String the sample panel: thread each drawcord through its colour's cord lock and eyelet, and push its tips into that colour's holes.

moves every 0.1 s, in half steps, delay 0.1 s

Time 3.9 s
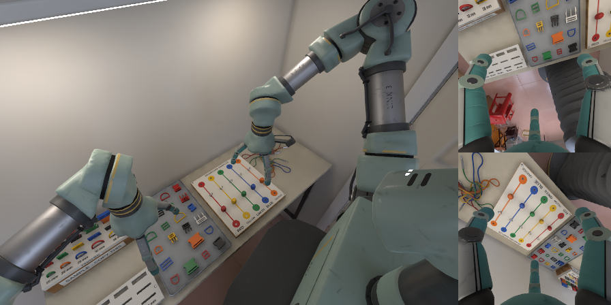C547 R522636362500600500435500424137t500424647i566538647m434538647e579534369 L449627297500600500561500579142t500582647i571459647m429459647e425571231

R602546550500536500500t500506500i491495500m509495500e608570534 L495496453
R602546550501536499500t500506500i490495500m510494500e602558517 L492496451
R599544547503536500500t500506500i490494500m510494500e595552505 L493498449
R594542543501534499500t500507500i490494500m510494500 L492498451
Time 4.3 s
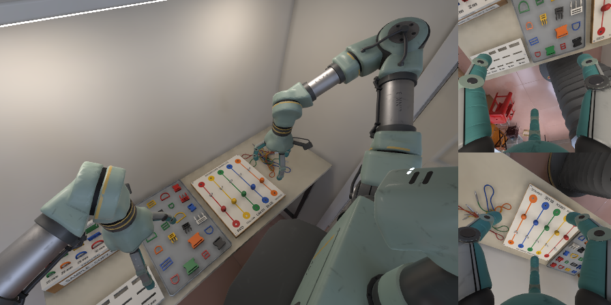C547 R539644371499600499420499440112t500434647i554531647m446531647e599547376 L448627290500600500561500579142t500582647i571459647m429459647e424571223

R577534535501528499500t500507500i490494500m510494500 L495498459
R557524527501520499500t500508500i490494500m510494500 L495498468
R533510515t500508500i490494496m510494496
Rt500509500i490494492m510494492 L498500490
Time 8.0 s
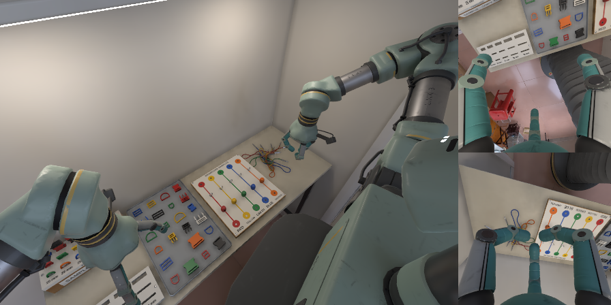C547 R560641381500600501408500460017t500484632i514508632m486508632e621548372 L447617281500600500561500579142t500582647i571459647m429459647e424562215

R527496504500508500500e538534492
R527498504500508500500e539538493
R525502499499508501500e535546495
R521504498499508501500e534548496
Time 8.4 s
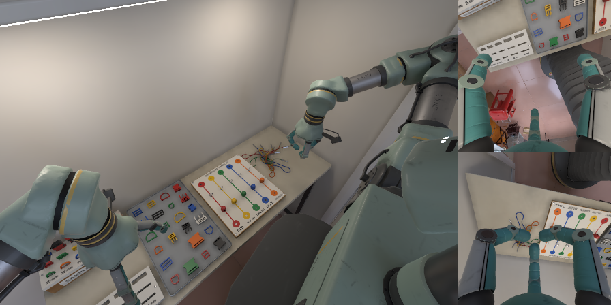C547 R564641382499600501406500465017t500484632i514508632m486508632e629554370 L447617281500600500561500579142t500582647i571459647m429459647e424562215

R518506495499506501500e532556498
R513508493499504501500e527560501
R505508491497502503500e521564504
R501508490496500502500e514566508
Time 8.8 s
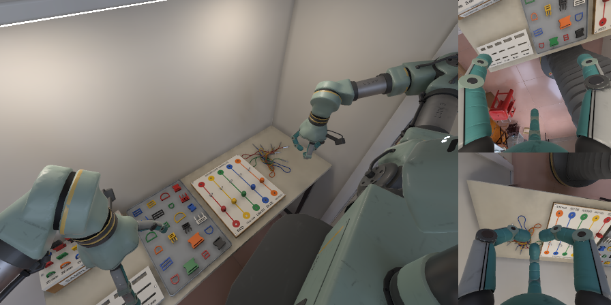C547 R568643382498600500405498469017t500484632i514508632m486508632e635563369 L447617281500600500561500579142t500582647i571459647m429459647e424562215

R496508490496500502500e506564511
R490508490497498500500e499562516
R484506490497496500500e493558519
R481502491497494500500e486552520
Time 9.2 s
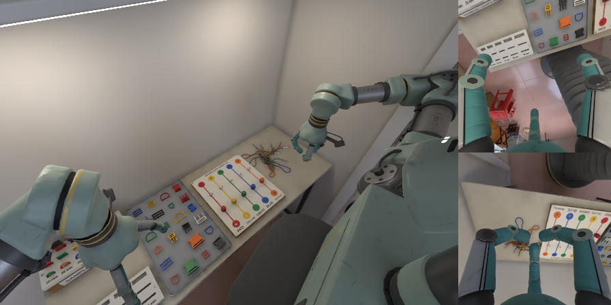C547 R567645381496600498405496469017t500484632i514508632m486508632e638573370 L447617281500600500561500579142t500582647i571459647m429459647e424562215

R479500491499494499500e481548523
R477498492501492499500e474542525
R476496494501492499500e474536525
R477492495501492499500e471528525
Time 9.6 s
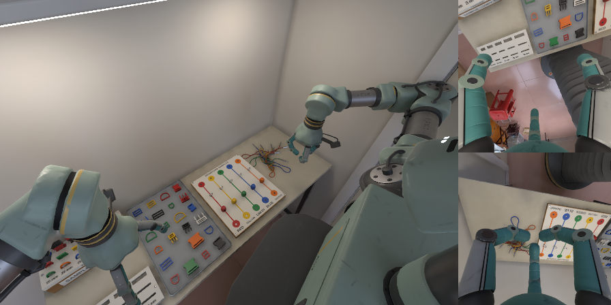C547 R563645379497600496406496466017t500484632i514508632m486508632e635582373 L447617281500600500561500579142t500582647i571459647m429459647e424562215

R477492495501492499500e469524523
R479490496503492497500
R482490496503494497500
R484488499504494498500
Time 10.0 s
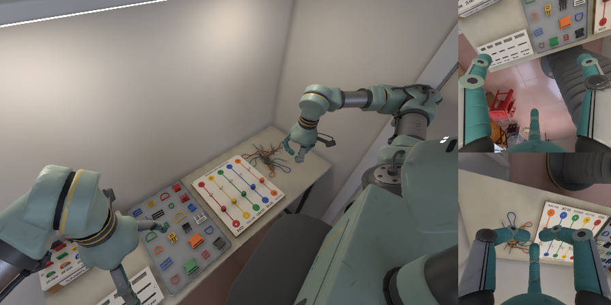C547 R559645379498600497408497461017t500484632i514508632m486508632e630586377 L447617281500600500561500579142t500582647i571459647m429459647e424562215

R487488499504496498500
R489490497504496498500
R493492496e485504510
R496494496501498499500e487498507 Le500500500
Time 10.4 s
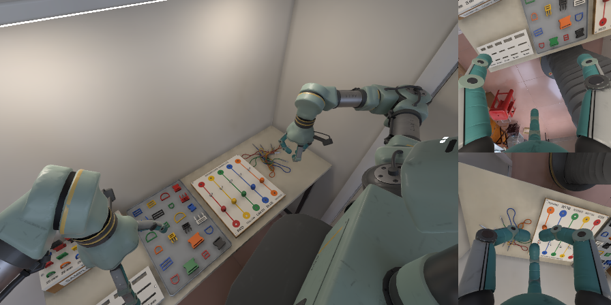C547 R556643379499600499409499458017t500484632i514508632m486508632e627588379 L447617281500600500561500579142t500582647i571459647m429459647e424562215

hold
R499496499
hold
hold
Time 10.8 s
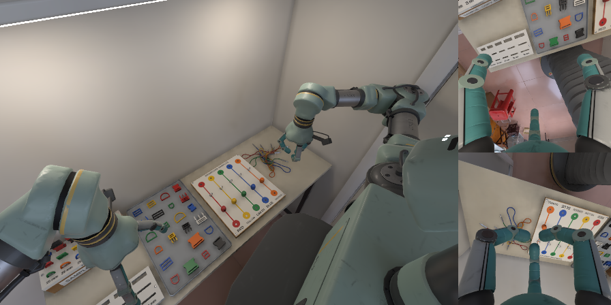C547 R556643379500600500410500457017t500484632i514508632m486508632e626587380 L447617281500600500561500579142t500582647i571459647m429459647e424562215

hold
E497500
E480500
E453500
E430500
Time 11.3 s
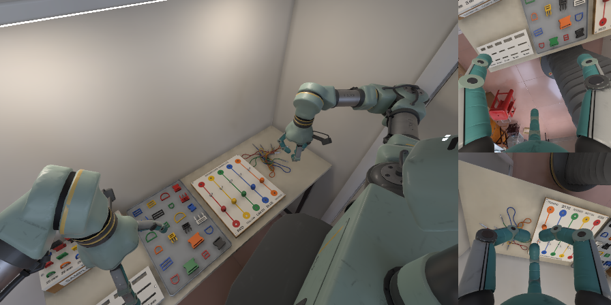C547 R556642379500600500410500457017t500484632i514508632m486508632e626587380 L447617281500600500561500579142t500582647i571459647m429459647e424562215

E425500
E444500
hold
hold
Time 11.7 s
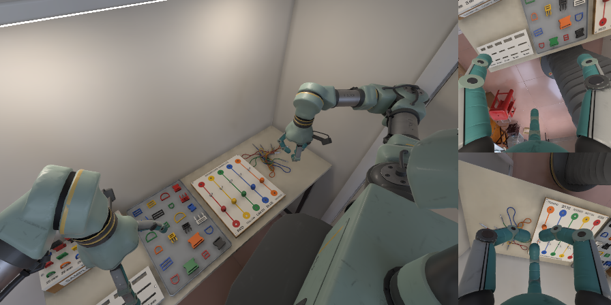C547 R556642379500600500410500457017t500484632i514508632m486508632e626587380 L447617281500600500561500579142t500582647i571459647m429459647e424562215

hold
hold
hold
hold
R504510520500474500500
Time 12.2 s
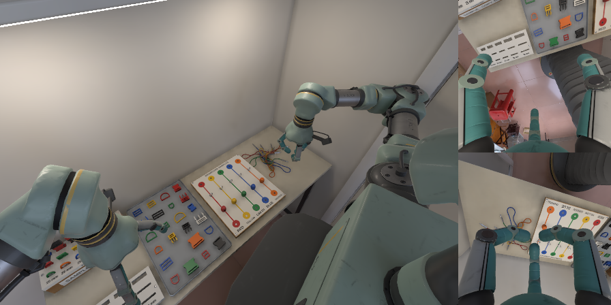C547 R556642379500600500410500457017t500484632i514508632m486508632e626587380 L447617281500600500561500579142t500582647i571459647m429459647e424562215

R508524545500446500500
R514542572500418500500
R516550586500402500500
R517554593502394501500
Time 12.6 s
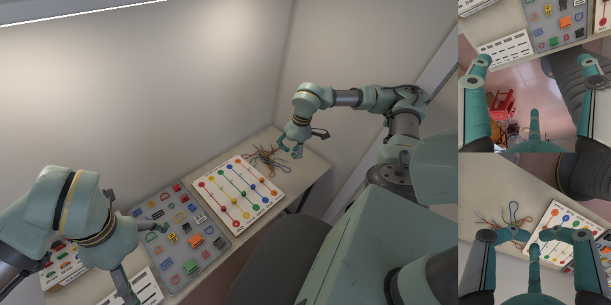C547 R557646386500600499425500434017t500484632i514508632m486508632e627588379 L447617281500600500561500579142t500582647i571459647m429459647e424562215

R516554595502390501500
R516554595502390501500
R514554596502390501500
R514554596502390501500
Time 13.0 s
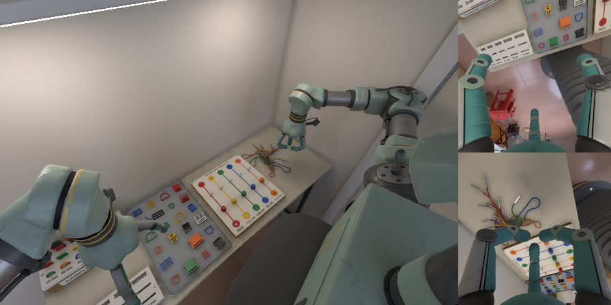C547 R560657404500600499482499402017t500484632i514508632m486508632e625590380 L447617281500600500561500579142t500582647i571459647m429459647e424562215

R515554594502390501500e462516520
R516554595502390501500e457514522
R515552594504390502500e450516524
R515558592504394502500e443526525
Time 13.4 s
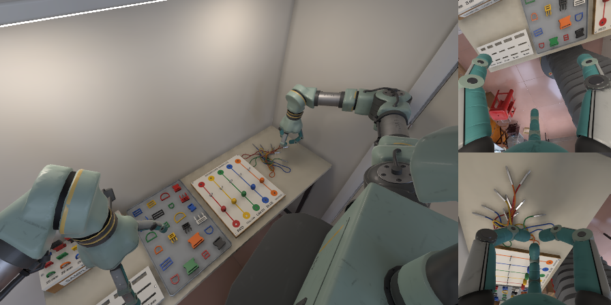C547 R562668422500600499548499412017t500484632i514508632m486508632e619593383 L447617281500600500561500579142t500582647i571459647m429459647e424562215

R513562583502402501500e437534522
R511558564502426501500
R506546540502450501500
R503526517
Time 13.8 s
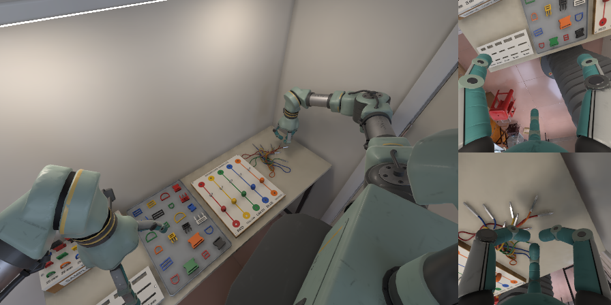C547 R565679438500600499590499456017t500484632i514508632m486508632e609598387 L447617281500600500561500579142t500582647i571459647m429459647e424562215

R503510503503490499500
R501498498
hold
hold
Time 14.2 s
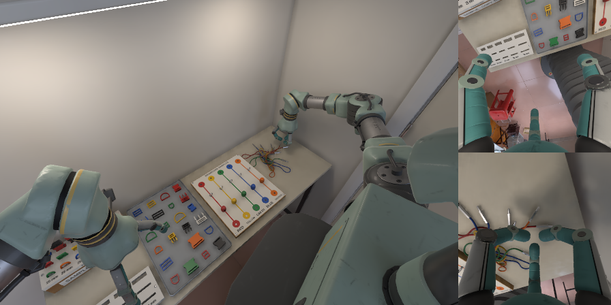C547 R565683440500600500594500466017t500484632i514508632m486508632e607600388 L447617281500600500561500579142t500582647i571459647m429459647e424562215

hold
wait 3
R498496495
hold
R499496497
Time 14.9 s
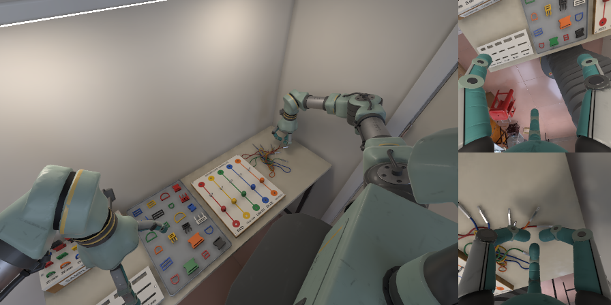C547 R565683440500600500594500466017t500484632i514508632m486508632e607600388 L447617281500600500561500579142t500582647i571459647m429459647e424562215

hold
hold
hold
R499504502500480500500
R497512507500458500500
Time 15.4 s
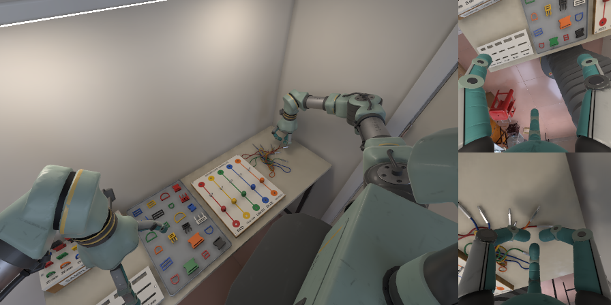C547 R565683440500600500594500466017t500484632i514508632m486508632e607600388 L447617281500600500561500579142t500582647i571459647m429459647e424562215

R497518512500442500500
R497520512500438500500
R497520512500438500500
R497520512500438500500
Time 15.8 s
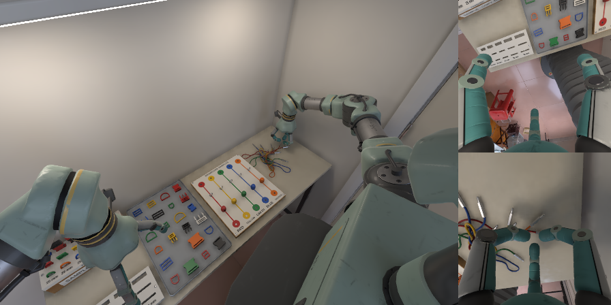C547 R564686442500600500600500495017t500484632i514508632m486508632e603602389 L447617281500600500561500579142t500582647i571459647m429459647e424562215

R496518514500438500500
R496518514500438500500
R498518514502438501500
R497520512502442501500
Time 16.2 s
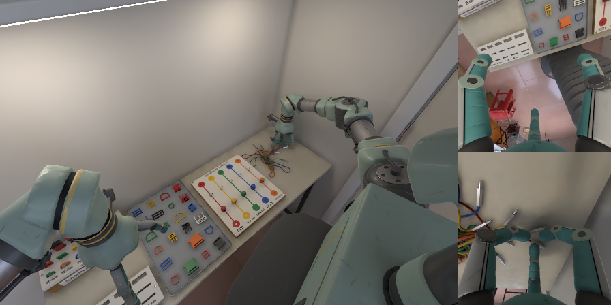C547 R564690445500600499594500534017t500484632i514508632m486508632e598604390 L447617281500600500561500579142t500582647i571459647m429459647e424562215

R499520506502458501500
R499520502500476500500
R501512498
R499504497
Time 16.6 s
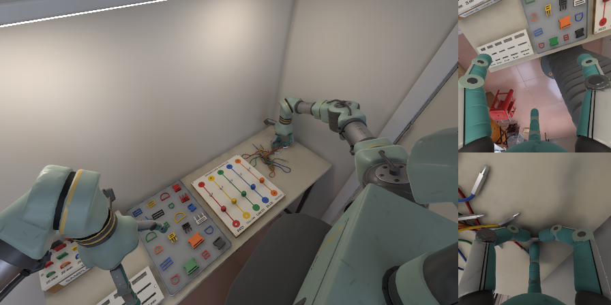C547 R563695447500600500581500559017t500484632i514508632m486508632e594607390 L447617281500600500561500579142t500582647i571459647m429459647e424562215

hold
hold
Rt500503501i497499501m503499501
Rt500504501i496498501m504498501
Rt500504501
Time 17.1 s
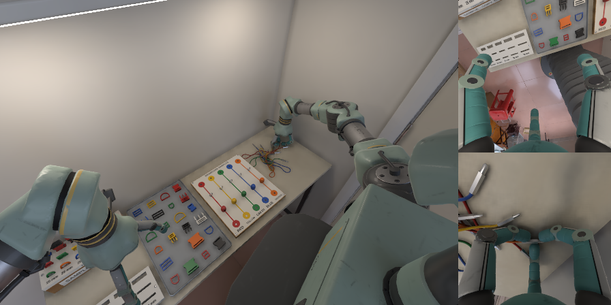C547 R563695448500600500580500560016t500484632i514508632m486508632e593608390 L447617281500600500561500579142t500582647i571459647m429459647e424562215

Rt500504500i496498500m504498500
Rt500504500i496498500m504498500
Rt500504500i496498500m499500500
Rt500504500i496498500m499500500
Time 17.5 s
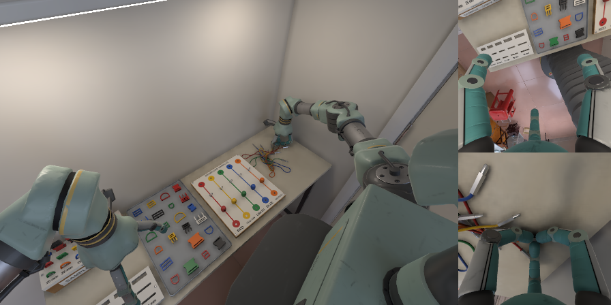C547 R563695447500600500580500560006t500489632i509505632m490506632e593608390 L447617281500600500561500579142t500582647i571459647m429459647e424562215

Rt500505500i496498500
Rt500505500i501500500
Rt500501499i498499498m503498498
Rt500501498i496497497m506497497
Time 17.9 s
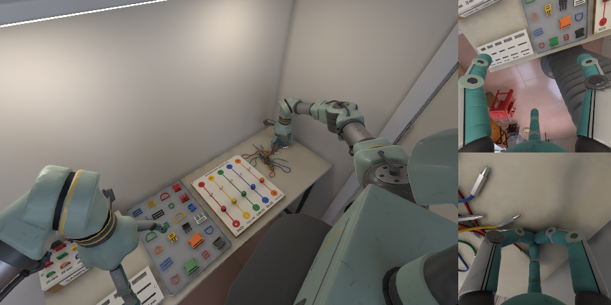C547 R563695448500600500580500560004t500493633i507505633m488507633e593608390 L447617281500600500561500579142t500582647i571459647m429459647e424562215

hold
Rt500503498i495497497m506497497
R502498496
R502494496
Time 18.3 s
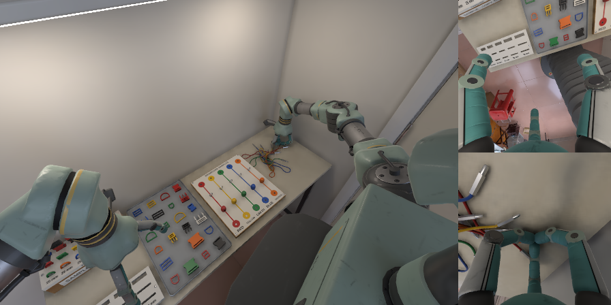C547 R563695448500600500580500560003t500492632i507504632m489506632e593608390 L447617281500600500561500579142t500582647i571459647m429459647e424562215

R502490496
R502480496
R502454496
R501424494
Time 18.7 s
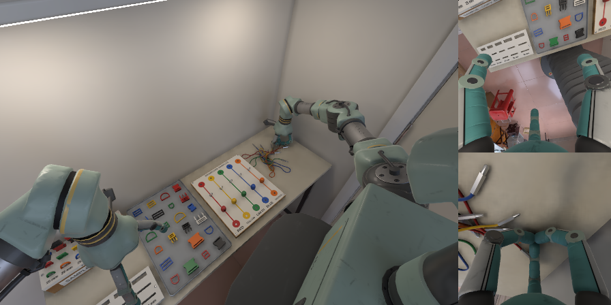C547 R563694448500600500580500560003t500492632i507504632m489506632e594607390 L447617282500600500561500579142t500582647i571459647m429459647e424562215

R500392489501506503500
R500370485502512505500
R501356474503526512500
R499350464505536518500
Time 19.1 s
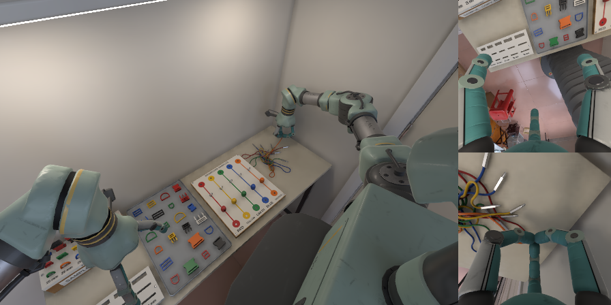C547 R563678447499600501582501557003t500492632i507504632m489506632e602598390 L447617281500600500561500579142t500582647i571459647m429459647e424562215

R500348456505544522500
R501348454505546524500
R501348454502546525500
R498348455502544525500
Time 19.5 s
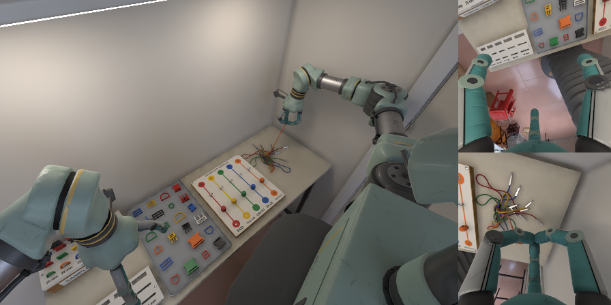C547 R563651440487599506593510536003t500492632i507504632m489506632e618589384 L447617281500600500561500579142t500582647i571459647m429459647e424562215

R498348455499544526500
R498348455497544527500
R499348453496544529500
R499348453494542528500
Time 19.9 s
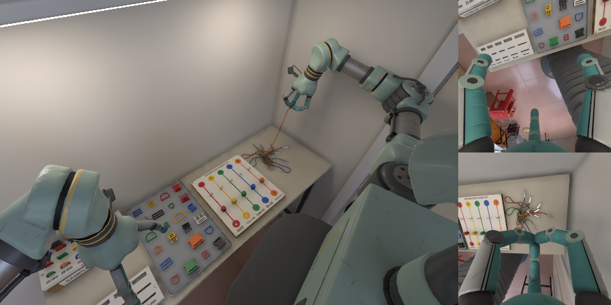C547 R562623433474596512596526509003t500492632i507504632m489506632e628585379 L447617281500600500561500579142t500582647i571459647m429459647e424562215

R499348453494542528500
R498348455492542527500
R498348455491542529500
R496348454491540531500
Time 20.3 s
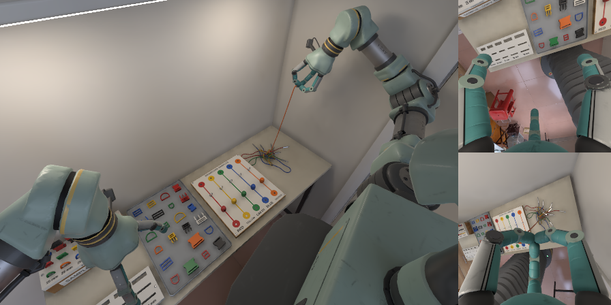C547 R562596425461590518589542482003t500492632i507504633m489506632e629583378 L447617281500600500561500579142t500582647i571459647m429459647e424562215

R499350453488538532500
R499348453488538532500e459456519
R499348453485538533500e459440514
R498358455487534529500e464434508
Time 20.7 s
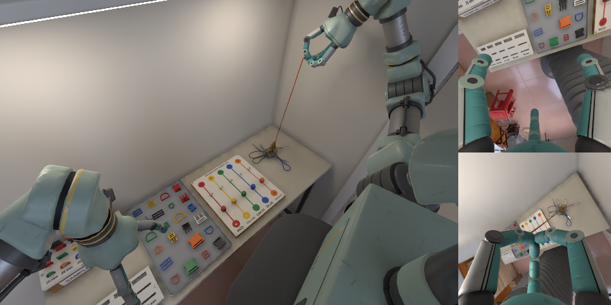C547 R561569418449583524571556458003t500492633i507504633m489506632e624578381 L447617281500600500561500579142t500582647i571459647m429459647e424562215

R501416459496514518500
R502486466508492501500
R506566476520468485500
R505616485530450472500
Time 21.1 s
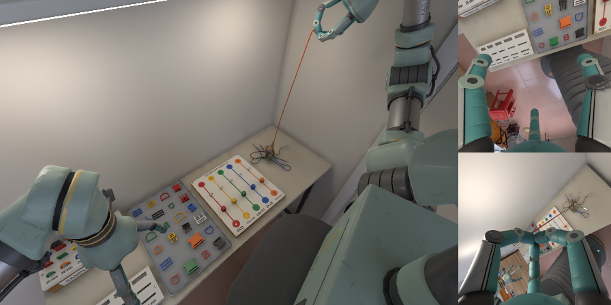C547 R560552411442577527559563449003t500492633i507504633m489506632e620570381 L447617281500600500561500579142t500582647i571459647m429459647e424562215

R501642478534436463500
R493646466535426456500
R486644454533418451500
R481642450531412450500
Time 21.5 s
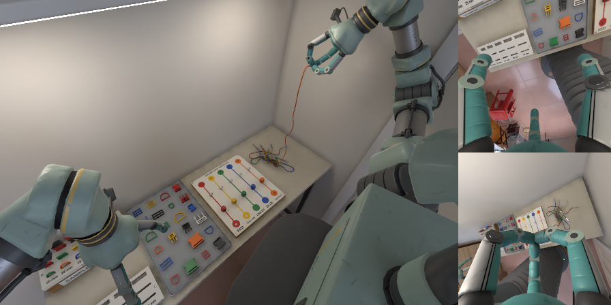C547 R561576407450583524583554486003t500492633i507504633m489506632e631581377 L447617282500600500561500579142t500582647i571459647m429459647e424562215

R479642449527408451500
R481642450520406454500
R483644455517408457500
R488646459513412462500
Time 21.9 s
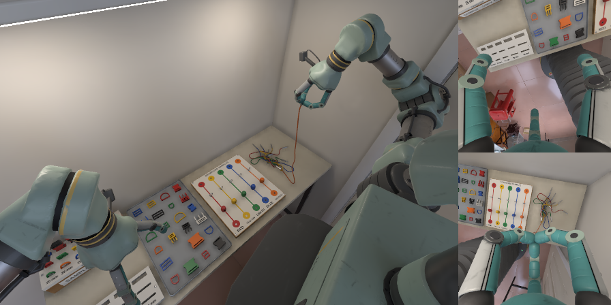C547 R557603398467593515587524544003t500492633i507504633m489506632e635585374 L447617281500600500561500579142t500582647i571459647m429459647e424562215

R490646465508418467500
R490648469503424469500
R491648476502430472500
R494650480498434475500
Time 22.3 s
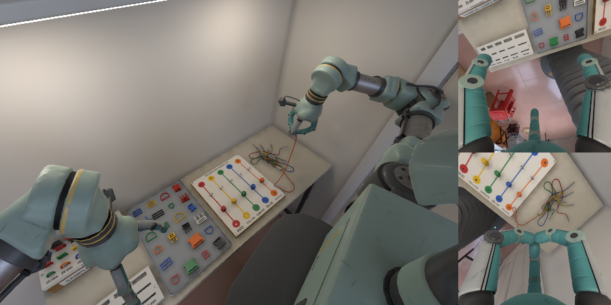C547 R556630392483598508555503584003t500492633i507504633m489506632e634586375 L447617281500600500561500579142t500582647i571459647m429459647e424562215

R491648476496438479500
R484642467496442480500
R466618448498454486500e427526542 Le499502502
R449590429498470490500e414526545
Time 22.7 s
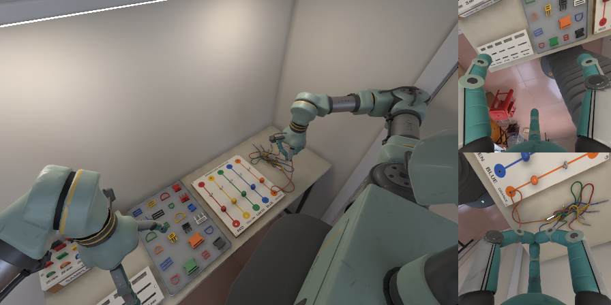C547 R554658388496600501518499598003t500492633i507504633m489506632e626589380 L447617281500600500561500579142t500582647i571459647m429459647e424562215

R434560413499484497500
R430546407
R441546417
R458554437e423532520
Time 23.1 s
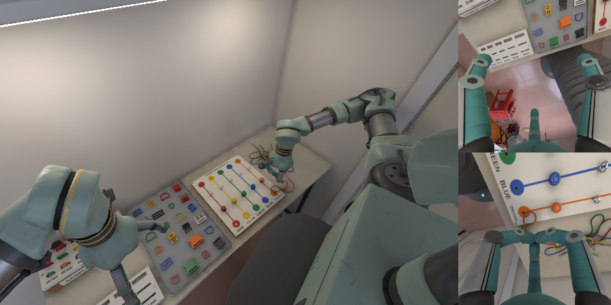C547 R544672374500600500503500600003t500492633i507504633m489506632e610594387 L447617281500600500561500579142t500582647i571459647m429459647e424562215

R484564467500502500500
R504568491
R514560508
R511546514m505497498
